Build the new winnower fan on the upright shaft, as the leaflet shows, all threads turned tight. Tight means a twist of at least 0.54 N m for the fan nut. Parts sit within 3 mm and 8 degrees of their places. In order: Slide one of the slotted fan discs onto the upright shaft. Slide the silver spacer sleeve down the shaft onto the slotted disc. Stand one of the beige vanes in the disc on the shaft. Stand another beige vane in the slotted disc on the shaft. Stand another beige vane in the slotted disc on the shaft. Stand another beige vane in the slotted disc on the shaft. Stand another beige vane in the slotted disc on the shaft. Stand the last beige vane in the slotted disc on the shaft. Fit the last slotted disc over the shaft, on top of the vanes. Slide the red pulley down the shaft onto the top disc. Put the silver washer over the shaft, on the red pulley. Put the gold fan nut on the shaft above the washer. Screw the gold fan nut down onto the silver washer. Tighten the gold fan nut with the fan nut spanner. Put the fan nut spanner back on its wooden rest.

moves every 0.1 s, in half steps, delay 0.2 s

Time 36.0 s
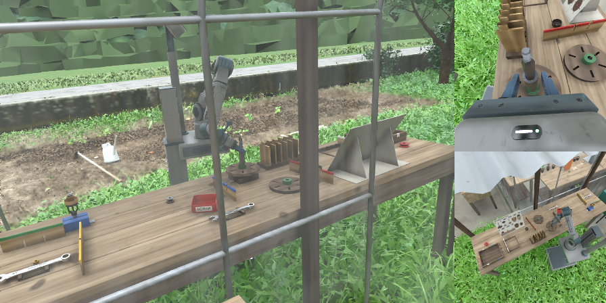C517 R509630665567564537548500412046e493523691

R462426477
R470400483500498500500
R490382502498490504500
R510386520494480510500
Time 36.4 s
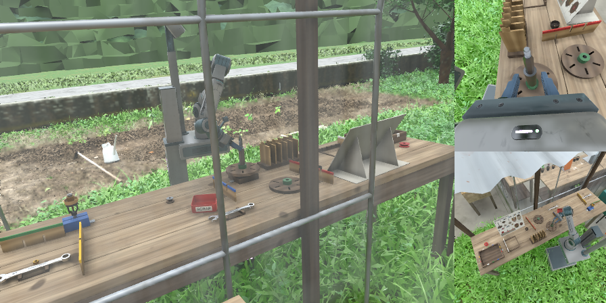C517 R505624662567564537548500412046e489519693

R537428551484456520500
R557478575476432528500
R566514587469418531500
R567528585464416527500
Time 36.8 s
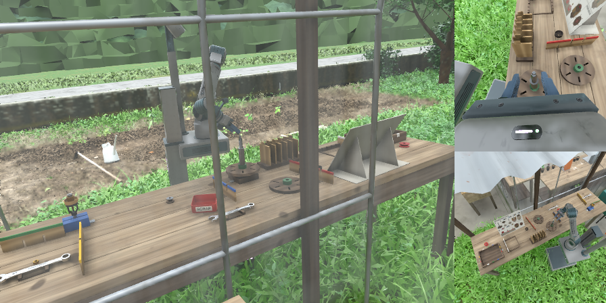C517 R505601665557571542560499420046e486507709

R567532583460418521500
R569532579456418513500
R573530575454418507500
R575530575454416501500
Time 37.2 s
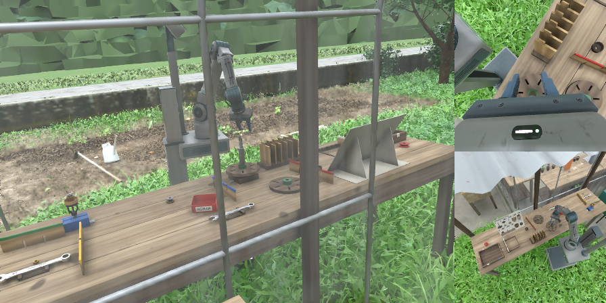C517 R518606682516589543594500465046e491502726

R577532573454418495500
R577538569458422491500
R557550551470444489500
R534556529484468494500
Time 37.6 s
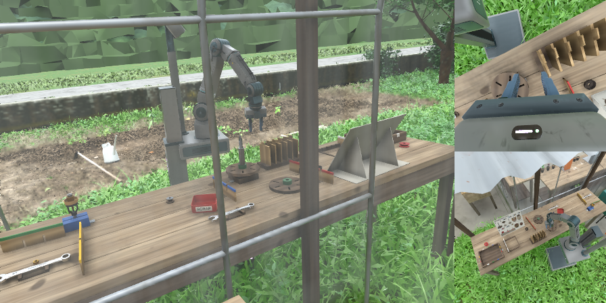C517 R533612697497599515598500522046e490499740

R510542508494488496500
hold
R498502500
hold
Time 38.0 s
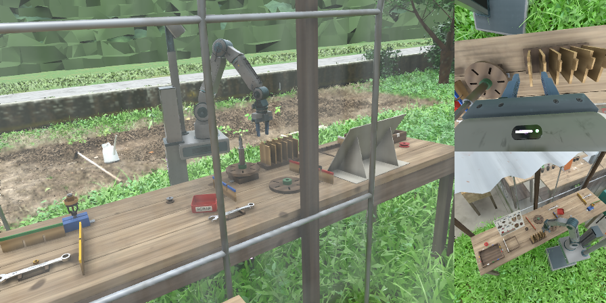C517 R541622705499600500587501548046e495500744

hold
R500524500500500500482
R498546500
R498564498
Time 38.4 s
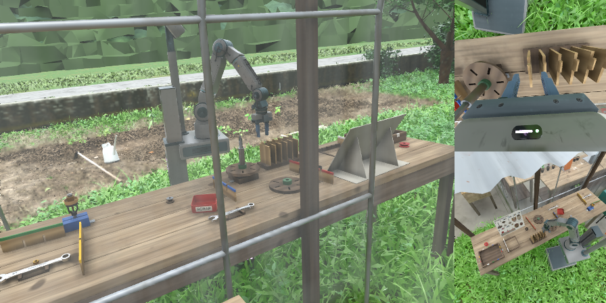C517 R541622705500600500588500548046e495500744

R498562498
R496552500
R498536500
R500518500
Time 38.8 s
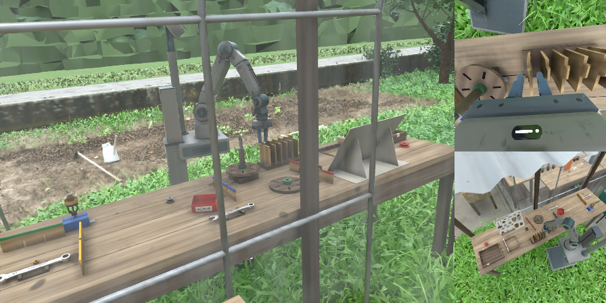C517 R541633705500600500588500548028e502504741

hold
hold
hold
R500500500502502500472
hold
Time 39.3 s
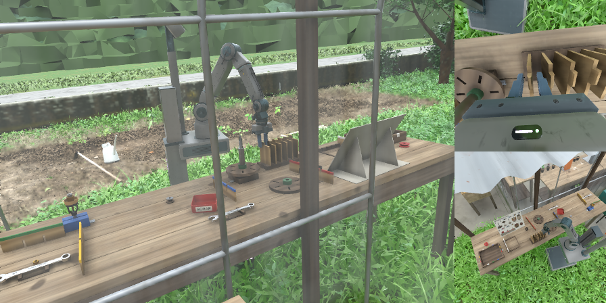C517 R540638705500600500588500548028e506506739

R500500500500500500500
hold
hold
hold
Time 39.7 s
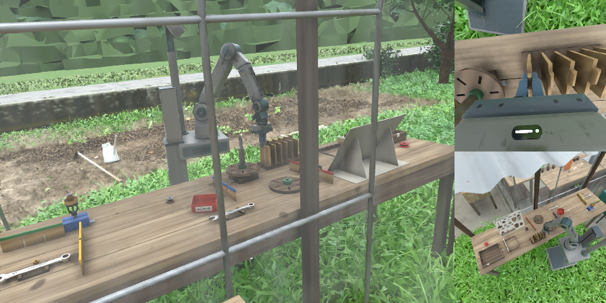C517 R540638705500600501588499548007e506506738

R500478498
R500452498
R498422492500504498500
R494412480500510500500
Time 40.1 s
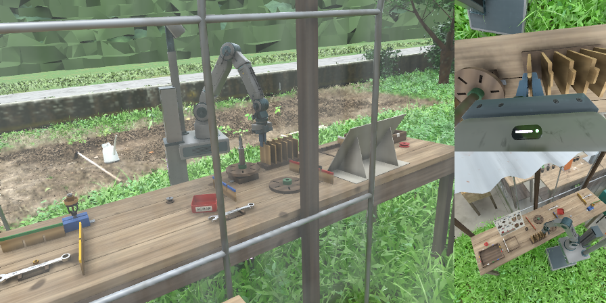C517 R540635704500600500588500548007e505506739

R483430438500526500500
R472462397500544502500
R464482371500554500500
R464486367500556500500
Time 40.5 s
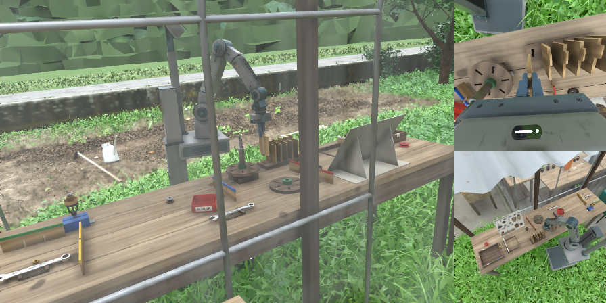C517 R539621700501600500591499541007e495500742

R462486369500556500500
R462488369500556502500
R464488369498556502500
R462486371498556500500
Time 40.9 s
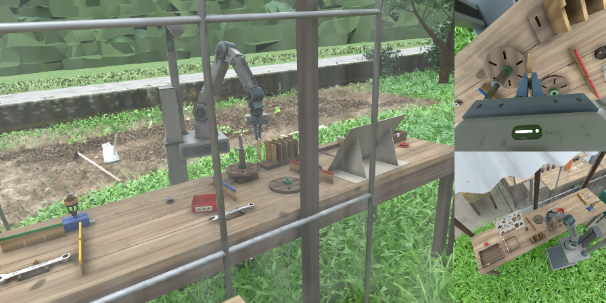C517 R531618671501600501600499499007e499504732

R450484379498562500500
R434486397498570500500
R413490456498576500500
R398492520498574500500
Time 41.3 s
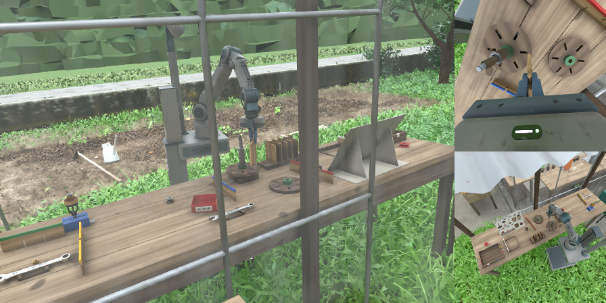C517 R522615645500600501591500459007e505511720

R393496570498568500500
R403506584500558500500
R431532565502538500500
R461548539502520502500
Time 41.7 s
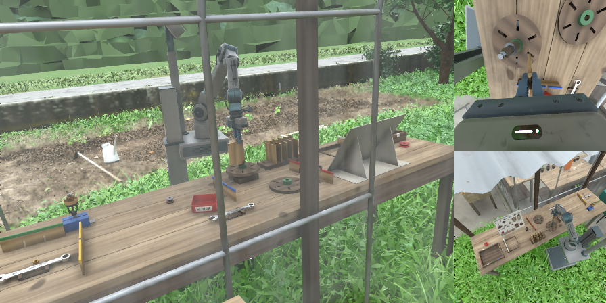C517 R505614647501600499564499424007e500508721

R486540516500508502500
hold
R498500502500500500500
hold
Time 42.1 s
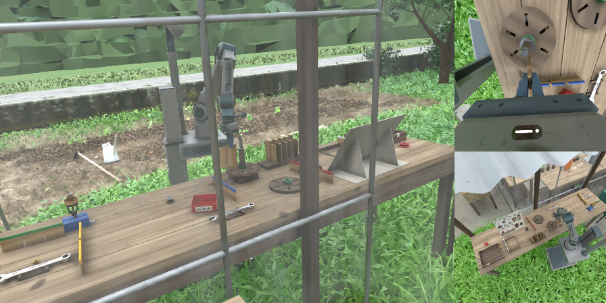C517 R495621656500600500548500412007e498506724

hold
R502510500
R502516500
R502520500
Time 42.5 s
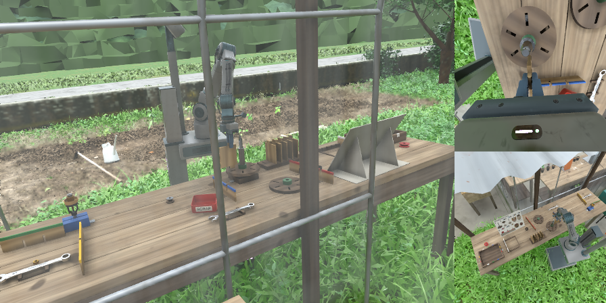C517 R495621657500600500548500413007e498506723

R502516500
R500516500
R500514500
R500518500
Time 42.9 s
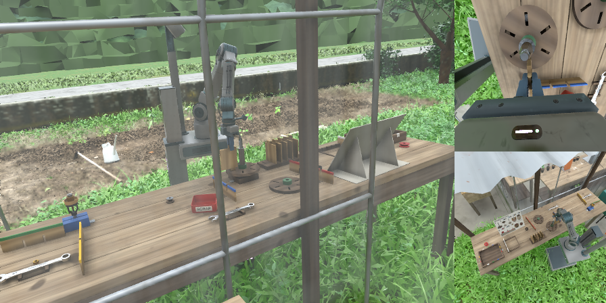C517 R496625657500600500549500413007e500507722

R500518500
hold
R500504500
hold
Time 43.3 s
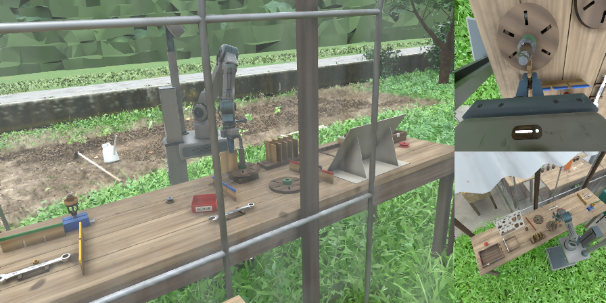C517 R496628656500600500549500413007e501509720

hold
R500502500500500500521
hold
hold
hold
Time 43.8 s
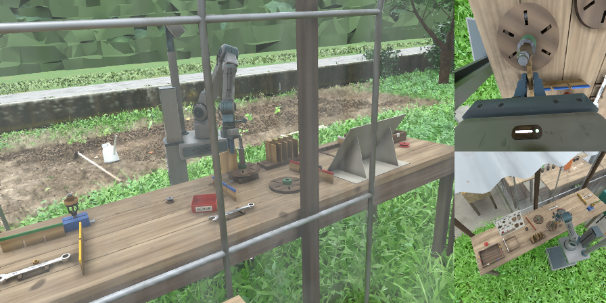C517 R496628656500600500549500413027e501509719

R500486500
R500460500500498500500
R500426500500488500500
R500398500500472500500
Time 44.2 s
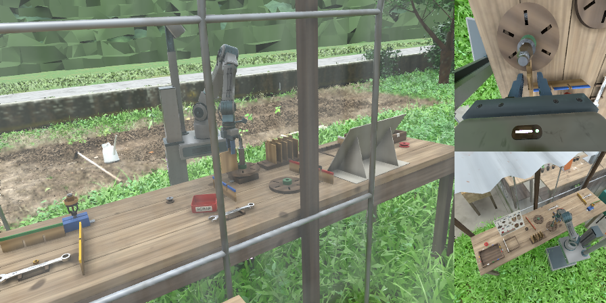C517 R496628656500600500549500413028e501509720

R508386508500452500500
R526392524502436500500
R547424545502428500500
R571476567500430500500
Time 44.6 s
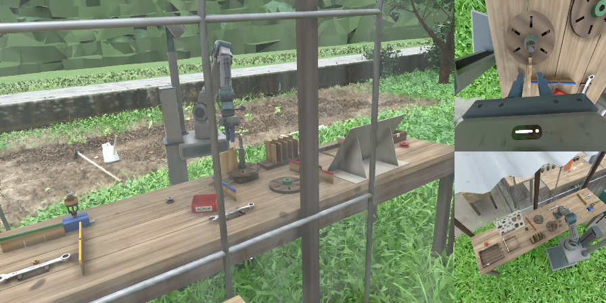C517 R496610657501600500563500423028e492501729

R587520582500436500500
R592542588500440502500
R590546588500442502500
R588546588500444500500
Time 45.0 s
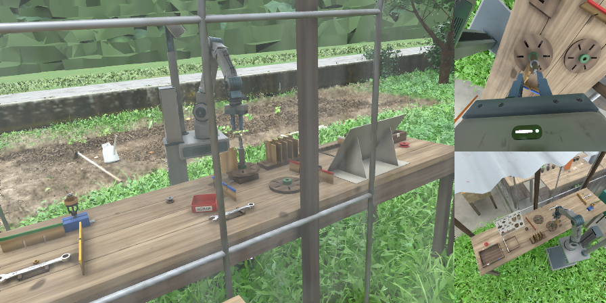C517 R508602669500600500592500460028e482496738

R588544588502444498500
R588544588502444500500
R591544586502444500500
R591544586500444500500
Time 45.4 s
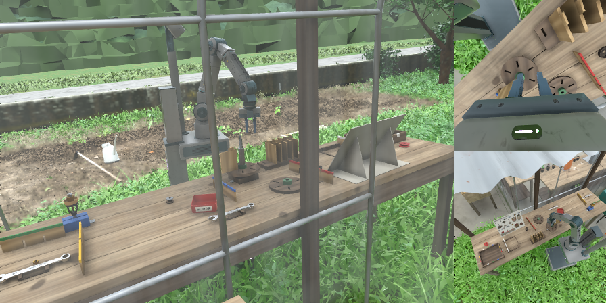C517 R526611687500600500600500499028e487497742

R583540579500448498500
R567534565500458498500
R545522545502470498500
R522510520
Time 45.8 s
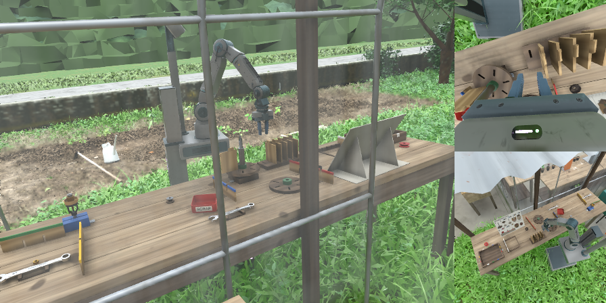C517 R543620704499600500593501536028e496500745

hold
hold
R498500500500500500500
R500502500
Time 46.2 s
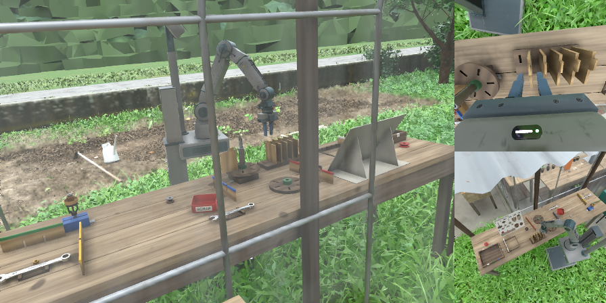C517 R549623709500600500587500548028e500502746

R500520500
R500542500
R498558500
R498560500500500498500
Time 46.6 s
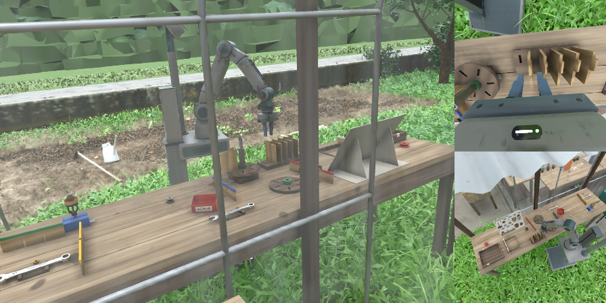C517 R549624709500600500587500549028e501502746

R498548500
R498536500
R500518500
hold
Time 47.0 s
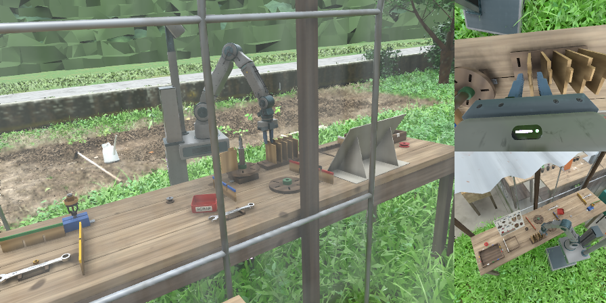C517 R549634709501600500587499549028e508507743

hold
hold
hold
R500500500500500500472
hold
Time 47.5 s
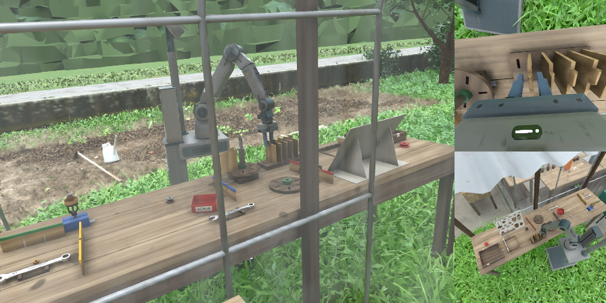C517 R549638709501600500587499549028e509508742

hold
hold
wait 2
R502476500
R500450498500502500500
